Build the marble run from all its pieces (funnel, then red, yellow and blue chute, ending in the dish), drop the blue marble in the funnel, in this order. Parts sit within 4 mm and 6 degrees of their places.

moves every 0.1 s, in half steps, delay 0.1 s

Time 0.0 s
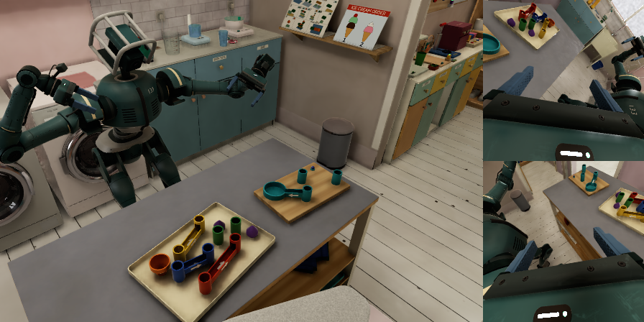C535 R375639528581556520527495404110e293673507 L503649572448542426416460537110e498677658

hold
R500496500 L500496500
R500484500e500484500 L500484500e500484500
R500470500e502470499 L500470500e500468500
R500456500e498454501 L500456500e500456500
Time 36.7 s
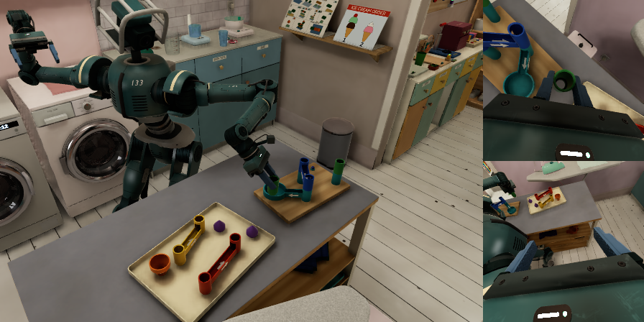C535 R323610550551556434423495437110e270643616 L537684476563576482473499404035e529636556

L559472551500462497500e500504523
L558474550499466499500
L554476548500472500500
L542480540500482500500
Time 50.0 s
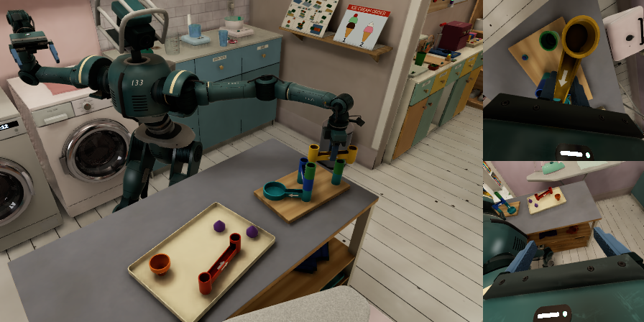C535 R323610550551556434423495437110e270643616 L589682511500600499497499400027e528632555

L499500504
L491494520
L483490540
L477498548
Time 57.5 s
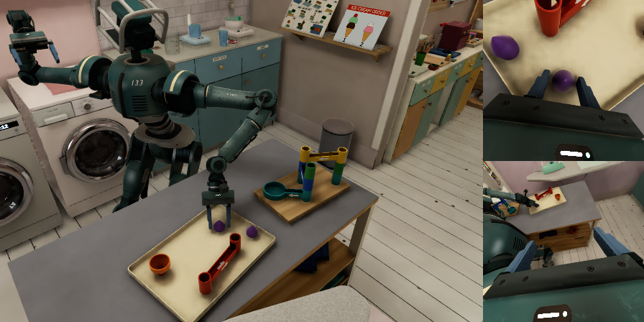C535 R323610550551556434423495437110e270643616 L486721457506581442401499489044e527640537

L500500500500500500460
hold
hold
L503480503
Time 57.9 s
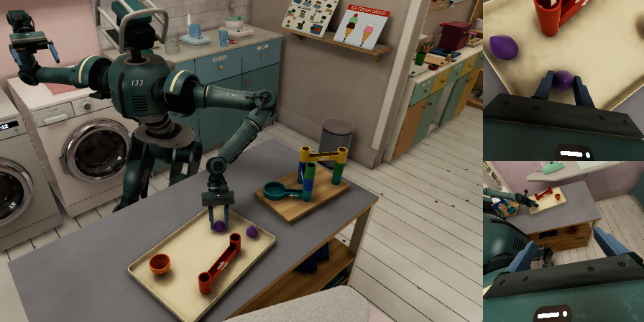C535 R323610550551556434423495437110e270643616 L486721457506581442401499489039e527640537

L510458507
L524440518500494500500e510498558
L540436528500488500500
L548444534500478500500
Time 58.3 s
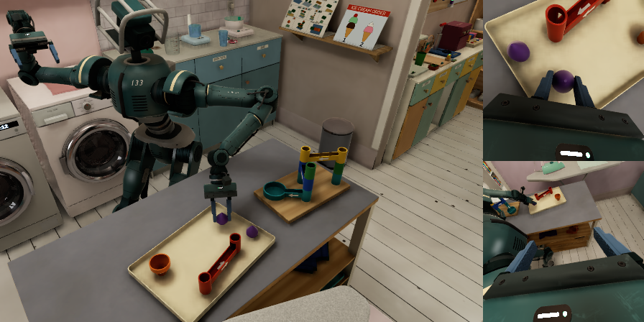C535 R323610550551556434423495437110e270643616 L490710460508581443401499485039e528639548

L552456535500468500500
L551464534499464499500
L552466535500462500500
L554470537500462500500
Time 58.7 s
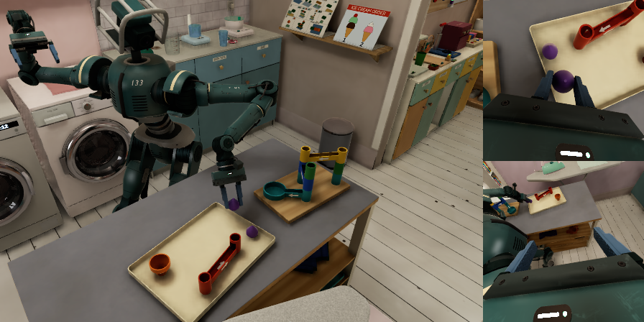C535 R323610550551556434423495437110e270643616 L501702468522581446408499462039e529638558

L554472537500462500500e497506537
L554472537501462499500
L551472537500462500500
L552472538500462500500
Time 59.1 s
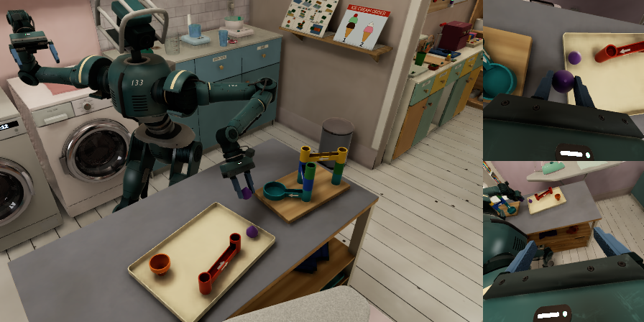C535 R323610550551556434423495437110e270643616 L512696475535582454422499438039e528639566

L552472538500462500500
L552472538501462499500
L552472538501460499500e496504518
L552472538500460500500e496506518
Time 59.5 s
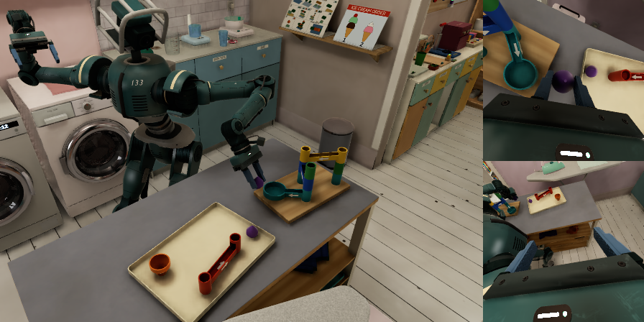C535 R323610550551556434423495437110e270643616 L523690484547582466442500419039e527638571

L552472538500462500500e496504518
L551472540500462500500e496500516
L549472541500462500500e496498516
L549472541500462500500e496498513
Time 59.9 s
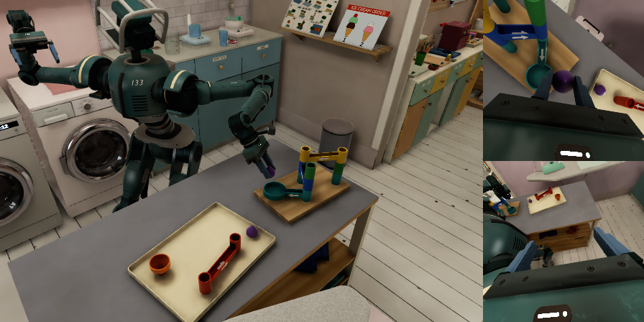C535 R323610550551556434423495437110e270643616 L534684492554582480466499406039e526639575

L549472541501462499500e497498508
L548472540501462499500
L547472541500462500500
L547472541500462500500
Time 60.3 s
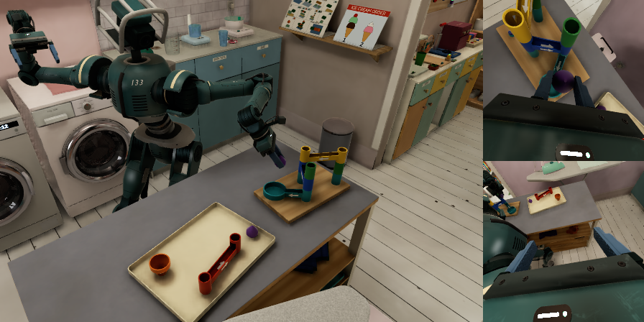C535 R323610550551556434423495437110e270643616 L544679500557582495493499400039e526638577

L548472542500462500500e496468507
L548472542501466499500
L548470542501472499500
L540476534499482499500
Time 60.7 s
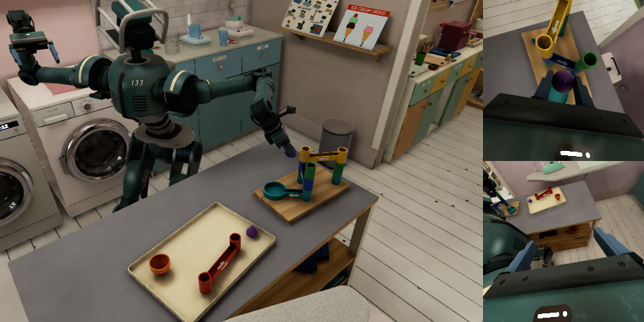C535 R323610550551556434423496437110e270643616 L554673509556582510517500402039e525633579

L530482524499490499500
L516490513
hold
hold
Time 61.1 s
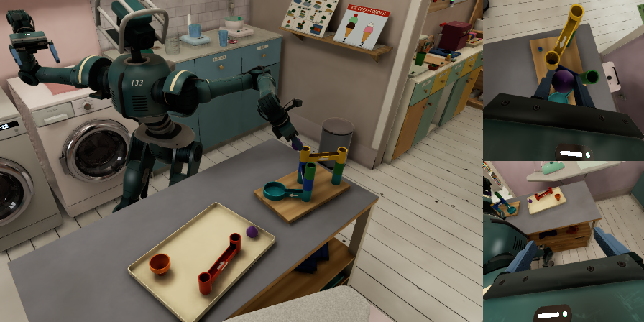C535 R323610550551556434423495437110e270643616 L558670513556582512522499402039e524633581

hold
L514494514
L528488528
L538492538e487502533
L541502538e489510528
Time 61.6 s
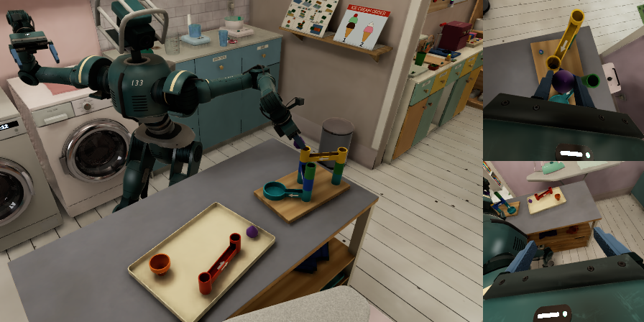C535 R323610550551556434423495437110e270643616 L562669516556582512522499402039e522632585

L537518534
L527528527
L514532514
L506530506
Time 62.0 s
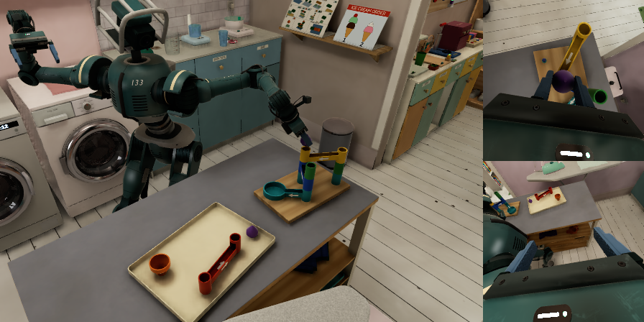C535 R323610550551556434423495437110e270643616 L568673523556582512522499402039e520635589

L500526500
L500522500
L500520500501500501500
L500522500
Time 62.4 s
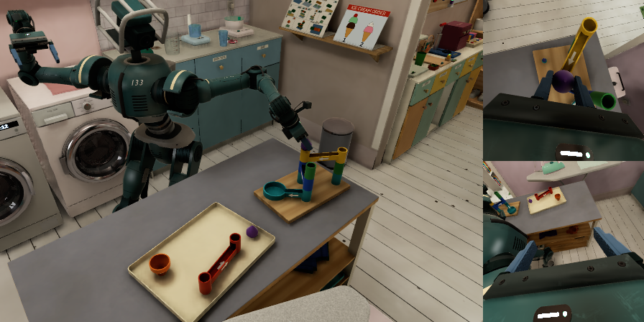C535 R323610550551556434423495437110e270643616 L569678523557582512522499402039e520636590

L501524499501500504500
L503526500
L503528500
hold
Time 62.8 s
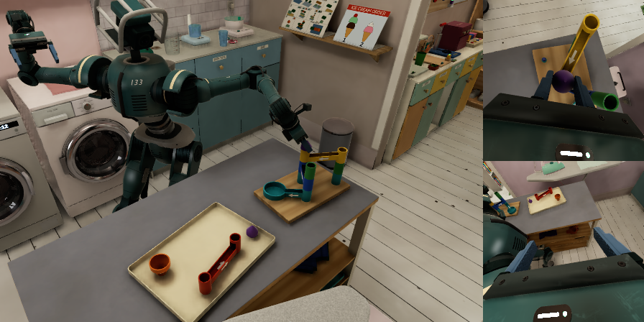C535 R322610550551555434423496437110e270643616 L569679523556582512522499402039e521636589

hold
L500514500
L500504500500500500500
L500502500
L500502500500500500523
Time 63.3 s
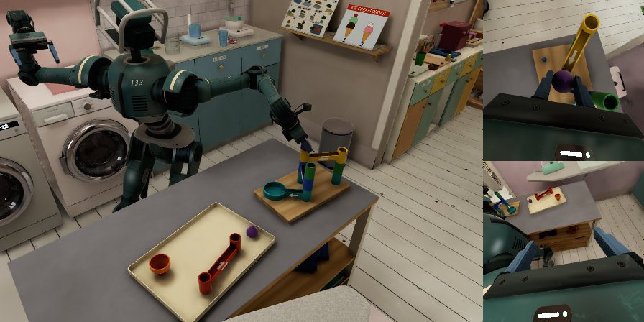C535 R323610550551556434423495437110e270643616 L569679523556582512522499402039e520635590

hold
hold
hold
L499496499
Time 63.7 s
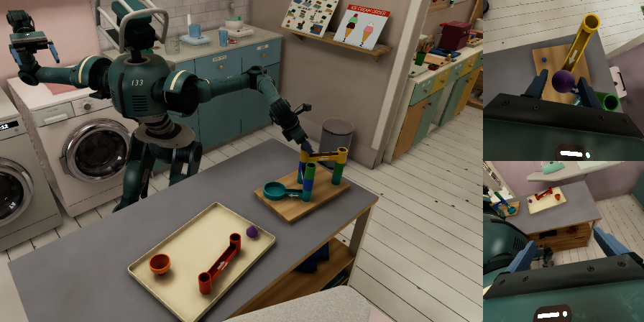C535 R323610550551556434423495437110e270643616 L569679523556582512522499402062e520635590

L489482492e503502494
L476468479500502500488
L458468455500504500500
L445476436501508501500
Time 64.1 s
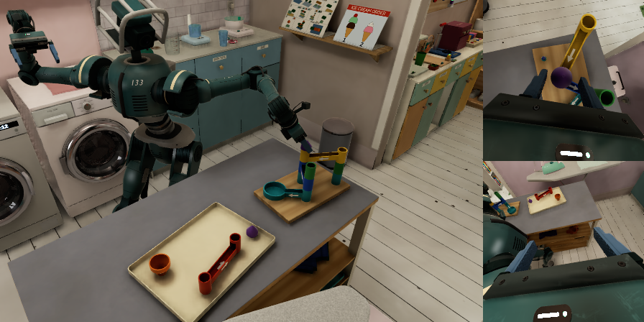C535 R323610550551556434423495437110e270643616 L565675520557582511521499402052e522635586

L441488426500518506500
L446496429499530507500e514510463
L453502439500536508500
L459506445500538508500
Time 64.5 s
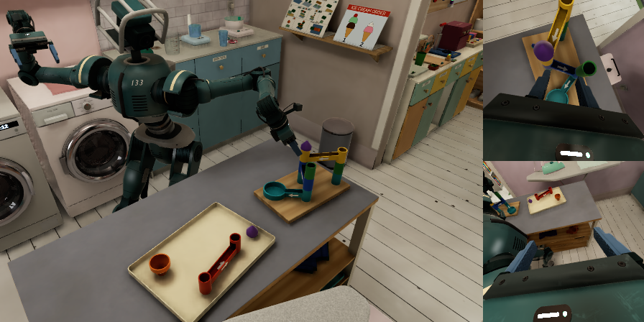C535 R323610550551556434423495437110e270643616 L554673505555584502506499400050e525635578

L460508446500538508500
L460506446501538510500
L460508446501538510500
L462510448501538510500e506508475
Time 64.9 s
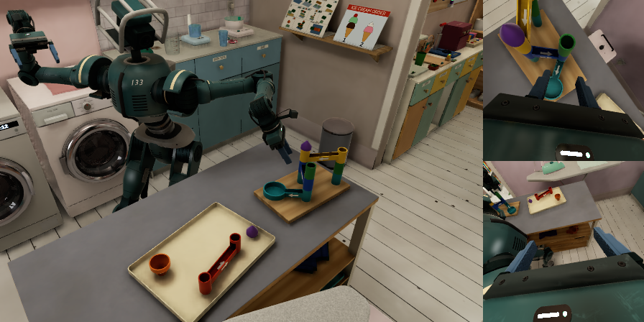C535 R323610550551556434423495437110e270643616 L545674494548587489478500402050e526635574

L460510446501540510500e507512473
L460510446503538508500e507510470
L459510448503538508500e506502466
L459514448506538508500e507506465
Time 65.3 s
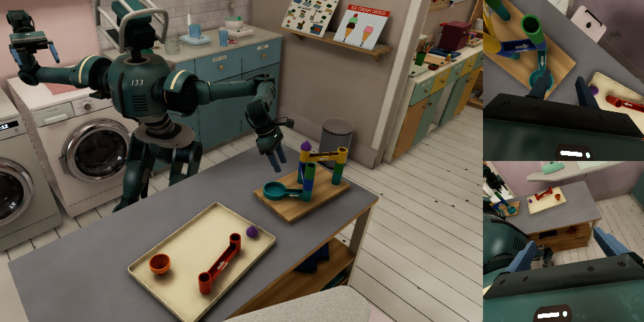C535 R323610550551556434423495437110e270643616 L537676483538590479452500412050e528637567

L460512449506538508500
L460514446506538508500
L460514446507538507500
L460514446507538507500
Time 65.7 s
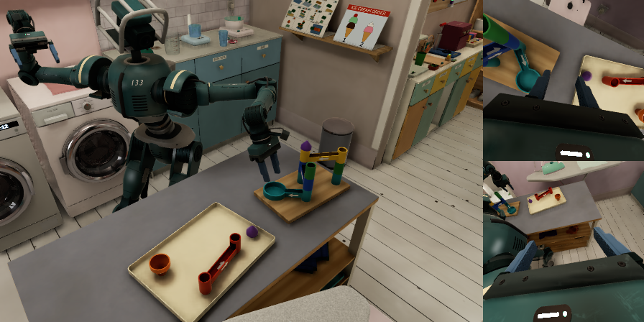C535 R323610550551556434423495437110e270643616 L529679472526593474430499429050e529637558

L460516446507538507500
L462516448506538506500
L462518448507538504500
L462518445510538504500
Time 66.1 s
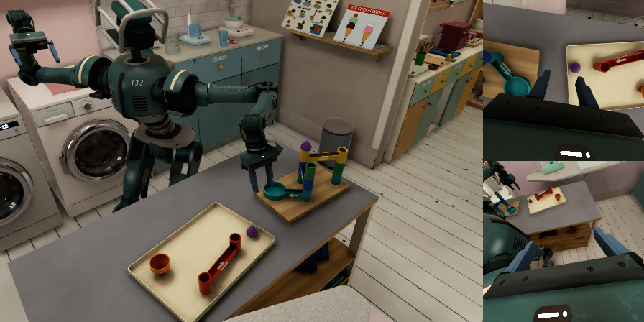C535 R323610550551556434423495437110e270643616 L521682461515595473413499450050e528637547

L462518445510538504500
L462518445508538503500
L463518446508538503500
L462516445510538501500
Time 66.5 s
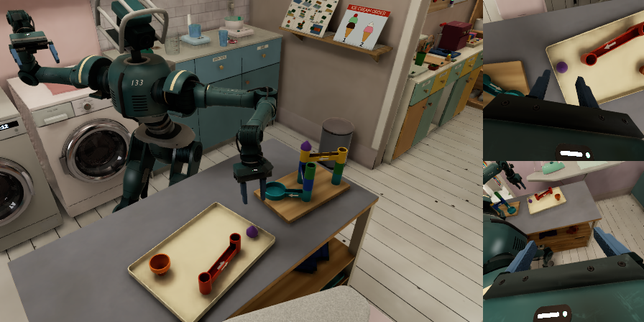C535 R323610550551556434423495437110e270643616 L513686450505597477403500476050e526638533

L462516445510536501500
L460516443510538501500
L460516443511538500500
L460514443510538499500
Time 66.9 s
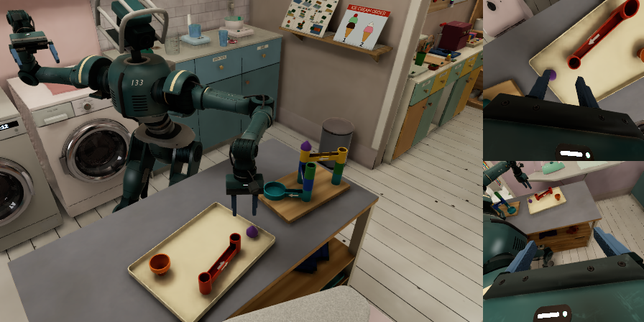C535 R323610550551556434423495437110e270643616 L504689438499599485400499503050e520640518

L460514443510536499500
L460514443510536499500e448504425
L459514442510538496500e439500422
L459512439508538494500
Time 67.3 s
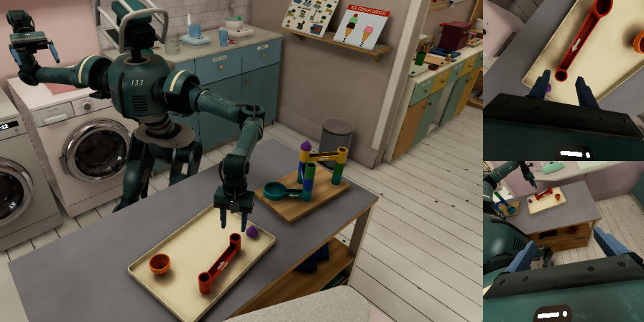C535 R323610550551556434423495437110e270643616 L496692426497600493404499529050e508641502

L456514436507530496500
L458514438506522497500
L466512449503514497500
L476508465
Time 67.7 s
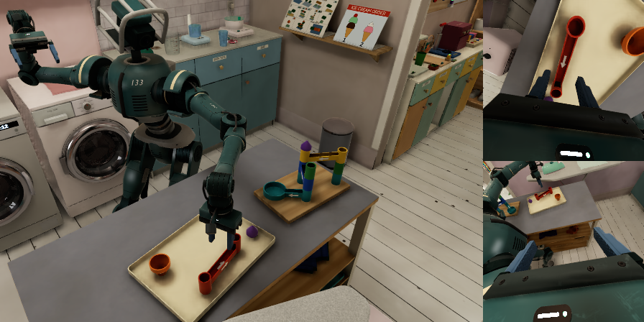C535 R323610550551556434423495437110e270643616 L487695413499600499412499548050e491642488

L489504480
L496500493500500500500
L501500499
hold
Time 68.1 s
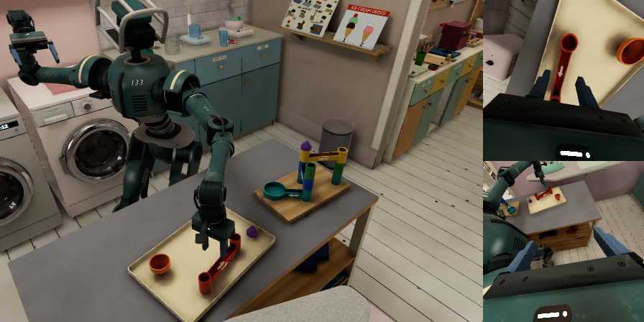C535 R323610550551556434423495437110e270643616 L485696410499600499413499550050e487642485

hold
L503522506
L507546510
L510568513
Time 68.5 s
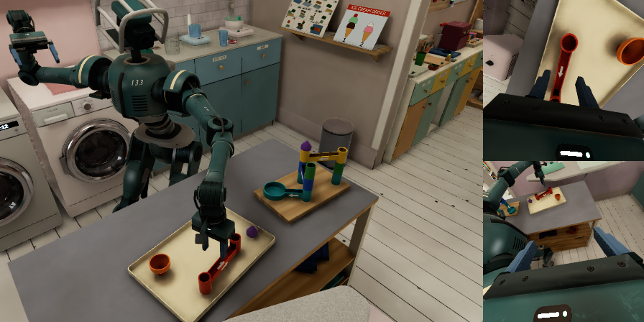C535 R323610550551556434423495437110e270643616 L485699411499600499413500550050e488644486

L510576513
L507574513
L504562510
L503546506
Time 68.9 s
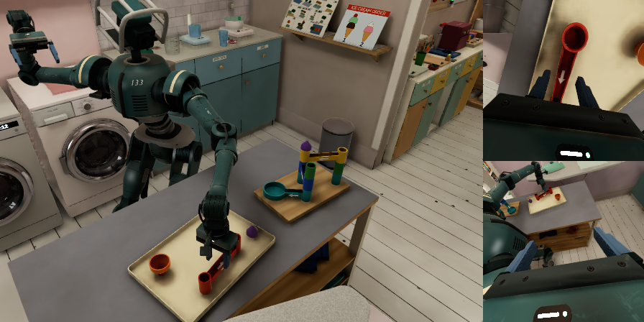C535 R323610550551556434423495437110e270643616 L487714413499600499413499550050e490650488

L501532501499500499460
L501518501499500499460
L500510500500500500460
L500502500500500500462
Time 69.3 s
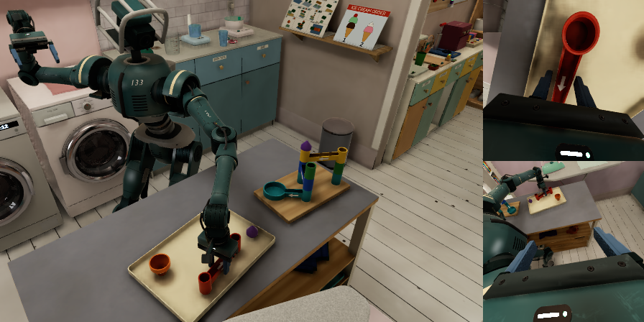C535 R323610550551556434423495437110e270643616 L487720414500600499413500550034e490652488

hold
L500500500
hold
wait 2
L504478504
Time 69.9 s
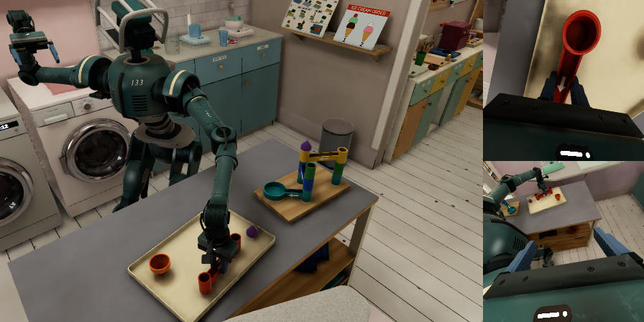C535 R323610550551556434423495437110e270643616 L487720414500600499413500550027e490652488

L511456511
L524436527
L537428545501502501500
L551426559501506501500
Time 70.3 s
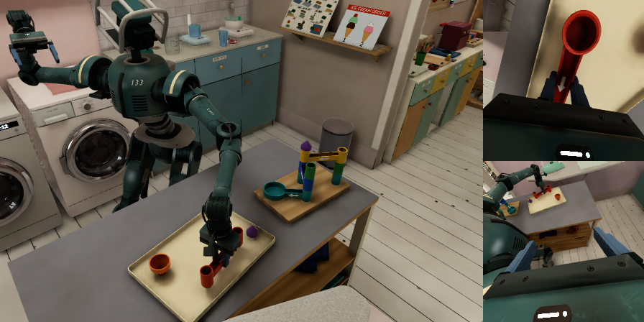C535 R323610550551556434423495437110e270643616 L490710417500600499413501550027e499646494

L556434568501508501500
L562440574500510500500
L564442575500512500500
L565444576501512501500
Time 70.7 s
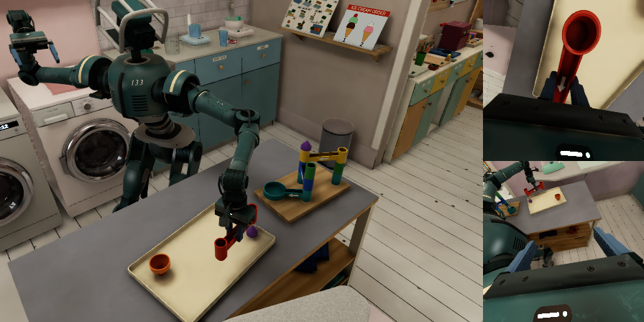C535 R323610550551556434423495437110e270643616 L503697432500600498417501555027e514641509

L564446575501512501500
L564446575500512500500
L564446575501510499500
L562448576501510499500
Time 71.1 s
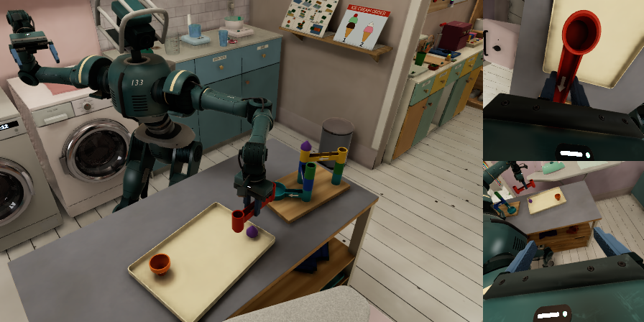C535 R323610550551556434423495437110e270643616 L516685447500600498422501562027e523638525

L562448576501512501500e525498568
L562450579501512501500e520504568
L562454582500510500500
L561458586500510500500e514490574
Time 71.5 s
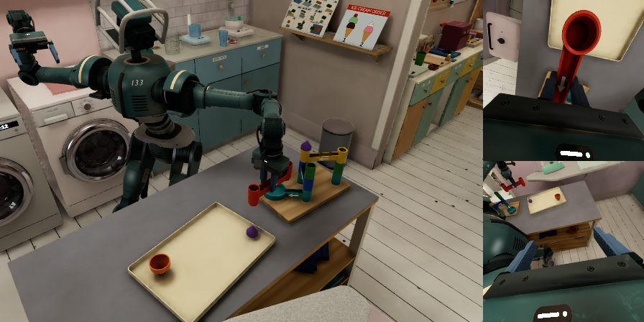C535 R323610550551556434423495437110e270643616 L529675464499600499427501568027e527638539

L556460588500510500500e508470579
L558464589501510499500e503452585
L556466591501512499500e496440583
L556468593501512501500e487436586
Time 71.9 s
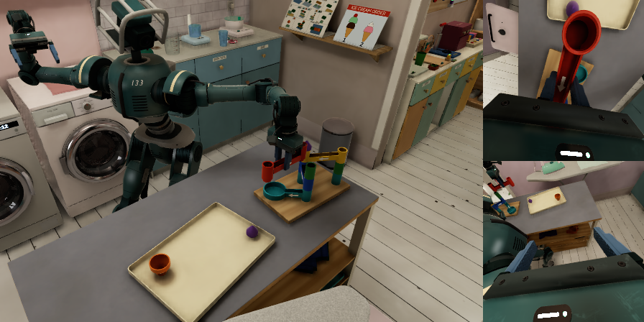C535 R323610550551556434423495437110e270643616 L541667482500600499432501574027e528630557

L554472593500510500500e480436582
L555474595500508500500e479456575
L552476595500510500500
L548480588
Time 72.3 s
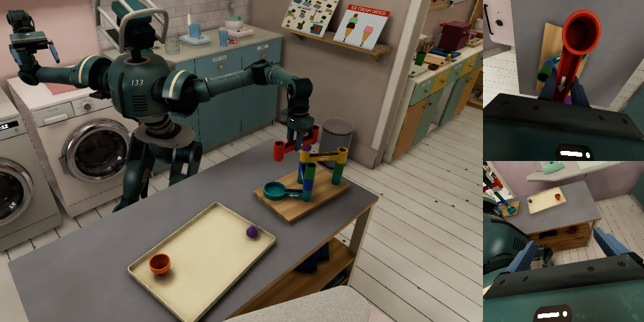C535 R323610550551556434423495437110e270643616 L553661502500600499438501579027e524620573

L542484576500504500500
L532488558
L521492541503502500500
L510496521
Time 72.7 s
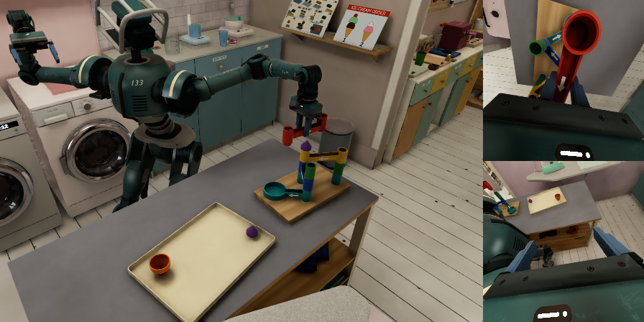C535 R323610550551556434423495437110e270643616 L561658516500600498441501580027e522620580

L503498506500500500500
hold
hold
L520502489
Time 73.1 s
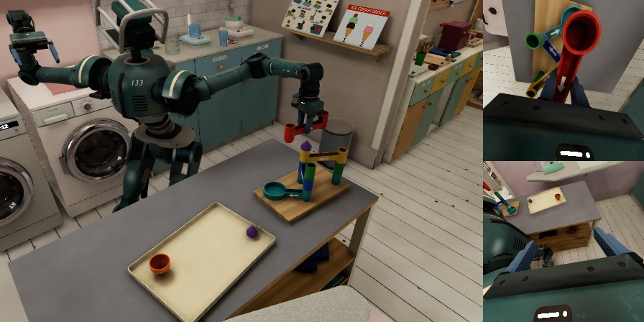C535 R323610550551556434423495437110e270643616 L561658518500600499441501581027e522620580

L540506477
L557516466
L564526462
L564534465
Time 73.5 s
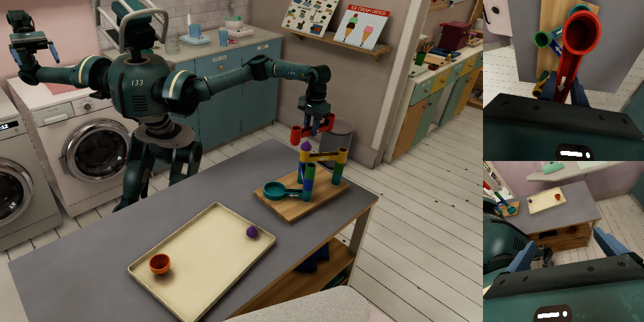C535 R323610550551556434423495437110e270643616 L570660513499600499441501581027e525620569

L555538470
L542542477
L530542484
L517536489
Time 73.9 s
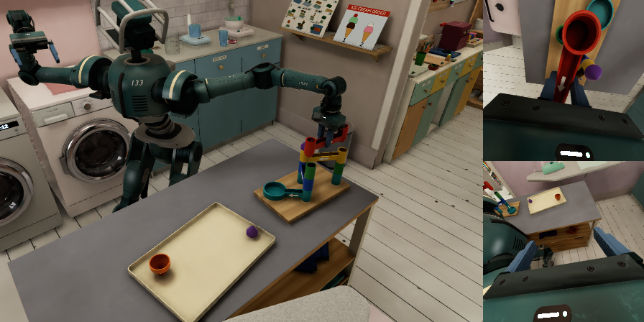C535 R323610550551556434423495437110e270643616 L580669507499600499441501581027e527624559

L508532494e504520493
L501526499
L500522500
L499518501
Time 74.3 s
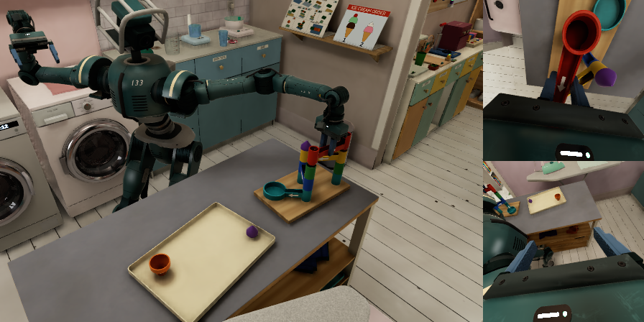C535 R323610550551556434423495437110e270643616 L582675506500600499441501581027e528627558

L500518500
L500520500
L501520499
L501524496500500503500
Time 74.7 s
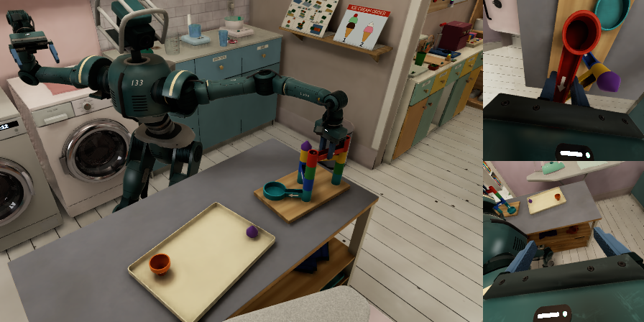C535 R323610550551556434423495437110e270643616 L582678506500600499441501581027e528628558

L501530496
L501532496
hold
hold
L501516499
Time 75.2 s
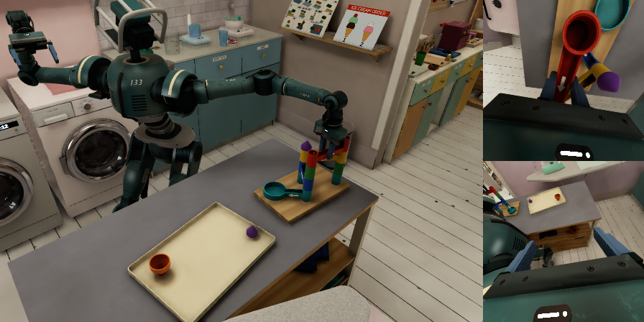C535 R322610550551555434423496437110e270643616 L582678506500600499441501581027e528628557

L500504500500500500500
L500500500
L500500500500500500523
hold
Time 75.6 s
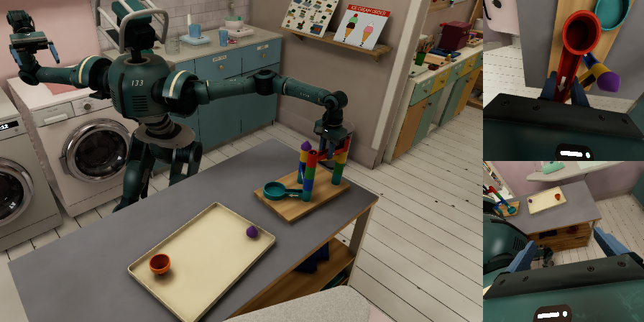C535 R323610550551556434423495437110e270643617 L582678506500600499441501581028e528628559

hold
hold
L500496500
L497478497
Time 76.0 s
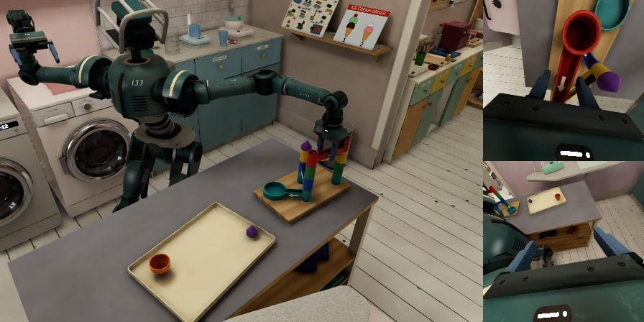C535 R323610550551556434423495437110e270643616 L582678506500600499441501581050e528628559

L492458494500500500512
L480438483499500501500
L465430470496498504500
L445438456492494511500e497490494
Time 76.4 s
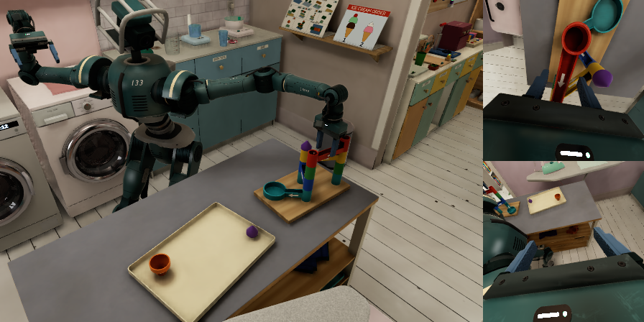C535 R323610550551556434423495437110e270643616 L579668504499600498441501581062e527623557

L431454445486490517500e500502497
L419476436483488523500e503514497
L412498435480486525500
L412520438477486525500
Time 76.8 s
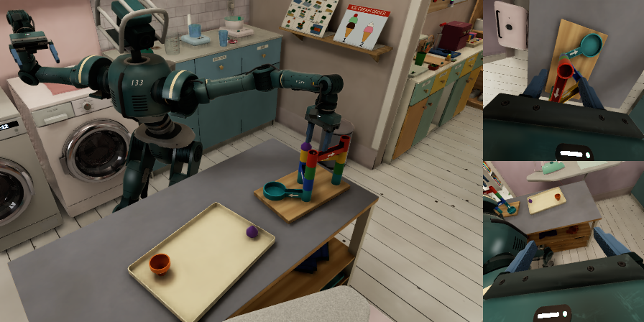C535 R323610550551556434423495437110e270643616 L564660492487598488435501576062e527625557

L417536442477484523500
L419548445477484523500
L422556448477484523500
L425562450479484521500
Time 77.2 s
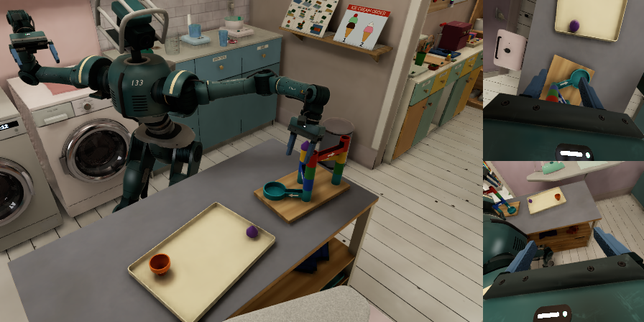C535 R323610550551556434423495437110e270643616 L547667480474592470427501568062e528632563

L428564450477484520500
L431566450476484518500
L434566450477484517500e496544518
L438568452479484516500
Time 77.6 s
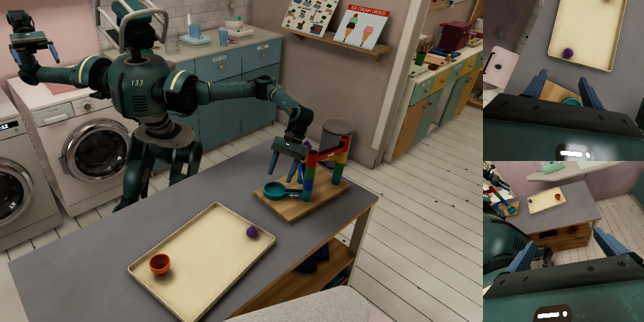C535 R323610550551556434423495437110e270643616 L532680470466581453419501559062e528640568

L441568452477484514500
L448562456482486510500
L456552462487490507500
L469540472493496504500
